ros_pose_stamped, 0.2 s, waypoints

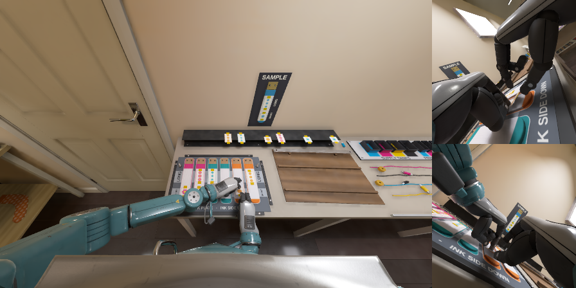R 317 -102 39, 77 0 -64, 64 -12 76, 5, tips 16 33 124, 16 61 126, 6 44 73. L 372 -96 18, 30 -52 -80, -40 69 -60, 0, tips 21 -44 80, 17 -50 125, 6 -44 75. Base. Head 0 50. Camera 110 0 627, 64 0 -77, 0 -100 0
right_pose: {position: {x: 0.3173, y: -0.1016, z: 0.0394}, orientation: {x: 0.678, y: 0.602, z: 0.316, w: 0.281}}
right_gripper: {position: 0.0051}
right_thumb: {thumb_x: 0.0156, thumb_y: 0.0326, thumb_z: 0.1245}
right_index: {index_x: 0.0156, index_y: 0.0610, index_z: 0.1256}
right_middle: {middle_x: 0.0065, middle_y: 0.0444, middle_z: 0.0730}
left_pose: {position: {x: 0.3716, y: -0.0957, z: 0.0175}, orientation: {x: -0.245, y: 0.917, z: -0.305, w: 0.080}}
left_gripper: {position: 0.0000}
left_thumb: {thumb_x: 0.0209, thumb_y: -0.0441, thumb_z: 0.0802}
left_index: {index_x: 0.0167, index_y: -0.0503, index_z: 0.1253}
left_middle: {middle_x: 0.0058, middle_y: -0.0440, middle_z: 0.0746}
base: {forward: 0.0000, left: 0.0000, turn_left: 0.000}
head: {pan: 0.001, tilt: 0.872}

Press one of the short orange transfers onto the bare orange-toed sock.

right_pose: {position: {x: 0.3103, y: -0.1016, z: 0.0394}, orientation: {x: 0.678, y: 0.603, z: 0.316, w: 0.278}}
right_gripper: {position: 0.0041}
right_thumb: {thumb_x: 0.0155, thumb_y: 0.0332, thumb_z: 0.1248}
right_index: {index_x: 0.0151, index_y: 0.0618, index_z: 0.1258}
right_middle: {middle_x: 0.0065, middle_y: 0.0436, middle_z: 0.0735}
left_pose: {position: {x: 0.3720, y: -0.0933, z: 0.0089}, orientation: {x: -0.248, y: 0.919, z: -0.297, w: 0.079}}
left_thumb: {thumb_x: 0.0209, thumb_y: -0.0442, thumb_z: 0.0803}
left_index: {index_x: 0.0178, index_y: -0.0422, index_z: 0.1223}
left_middle: {middle_x: 0.0058, middle_y: -0.0440, middle_z: 0.0745}
base: {forward: 0.0001, left: 0.0006, turn_left: 0.000}
head: {pan: -0.015, tilt: 0.856}
